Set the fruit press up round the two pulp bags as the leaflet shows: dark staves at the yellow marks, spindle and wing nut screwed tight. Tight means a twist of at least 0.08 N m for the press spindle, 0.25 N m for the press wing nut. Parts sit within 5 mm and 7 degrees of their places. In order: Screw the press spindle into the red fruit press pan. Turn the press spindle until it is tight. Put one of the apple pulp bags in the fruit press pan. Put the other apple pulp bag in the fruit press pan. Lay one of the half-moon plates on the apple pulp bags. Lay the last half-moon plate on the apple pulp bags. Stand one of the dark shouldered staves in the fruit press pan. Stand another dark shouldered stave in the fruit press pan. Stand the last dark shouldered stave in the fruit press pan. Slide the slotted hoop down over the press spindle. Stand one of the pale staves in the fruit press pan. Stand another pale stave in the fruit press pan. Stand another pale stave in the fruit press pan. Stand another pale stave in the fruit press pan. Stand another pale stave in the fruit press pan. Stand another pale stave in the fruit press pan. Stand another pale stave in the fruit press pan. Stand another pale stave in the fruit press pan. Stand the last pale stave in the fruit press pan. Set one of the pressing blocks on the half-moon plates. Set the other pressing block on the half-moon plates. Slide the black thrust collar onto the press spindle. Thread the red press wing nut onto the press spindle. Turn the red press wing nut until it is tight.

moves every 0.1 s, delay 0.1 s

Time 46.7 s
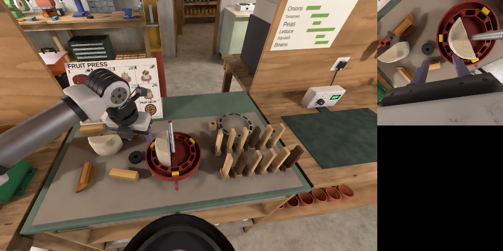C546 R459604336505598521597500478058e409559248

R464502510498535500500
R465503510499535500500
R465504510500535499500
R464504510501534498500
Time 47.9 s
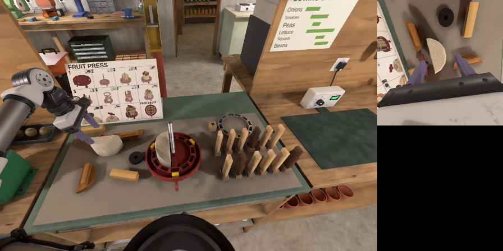C546 R411615350527596503514500401070e407575259

R497510501
hold
hold
hold
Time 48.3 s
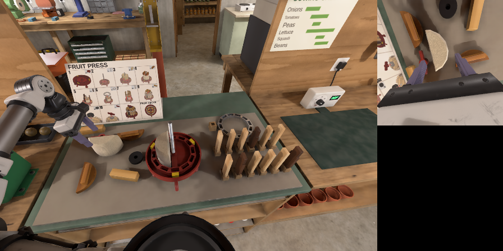C546 R409620351526596504514500401070e407577260

hold
R500508500500500501500
R500516501
R500522501
R500522501
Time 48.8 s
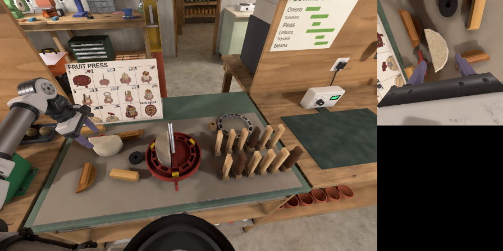C546 R409622351526597504514500401070e407579260

R500518500
R499512500
hold
hold
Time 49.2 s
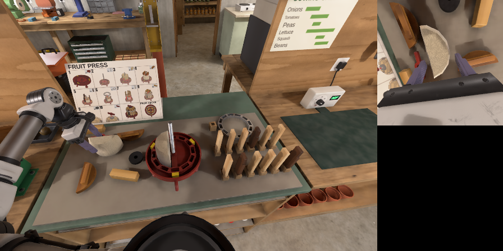C546 R409630351525597504514500401070e407583260

hold
R500500500500500500466
hold
hold
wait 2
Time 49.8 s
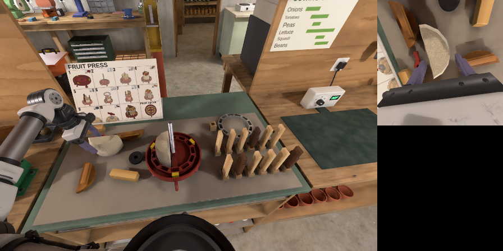C546 R408631351525597504514500401066e407583260

hold
hold
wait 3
R500493500
R502484499
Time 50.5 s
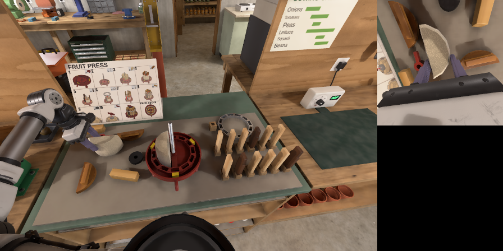C546 R408631351525597504515500401048e407583260

R509468498
R518454497501499500500
R530449495500495500500
R539452494499489501500
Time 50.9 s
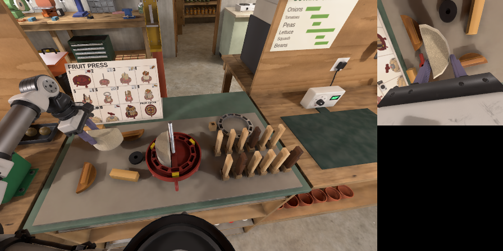C546 R412619350525597504515500401048e407577259

R545457493498481502500
R548460493498473502500
R549462492498467502500
R550464492499465502500
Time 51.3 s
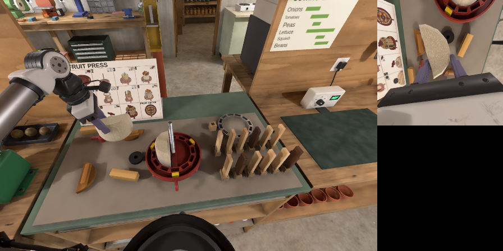C546 R432599347519598509545499411048e408566255

R551466492500463501500
R551468492501463501500
R551468492502463500500e512468502
R552468493502463499500e510479512
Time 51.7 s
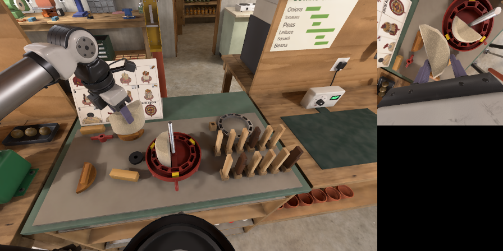C546 R450587344511598515580501440048e411550253

R552468493503463498500e509485520
R552468493504465498500e510483525
R553471491505470498500e511484529
R554477491504476498500e514485534
